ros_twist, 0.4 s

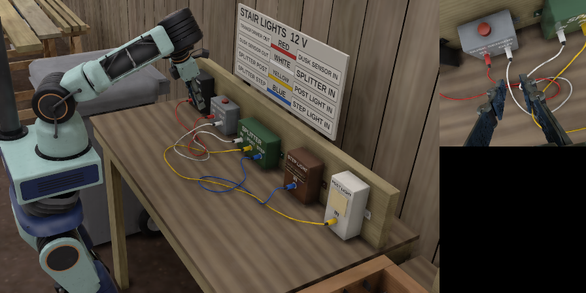R 547 205 994, 36 1 -93, -3 -100 -2, 28. Base. Camera -215 -1240 1778, 44 74 -51, 87 -49 3

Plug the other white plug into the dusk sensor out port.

twist: {linear: {x: -0.071, y: -0.001, z: 0.075}, angular: {x: 0.00, y: 0.00, z: 0.00}}
gripper: {position: 0.028}
cmd_vel: {linear: {x: 0.000, y: 0.000}, angular: {z: 0.000}}
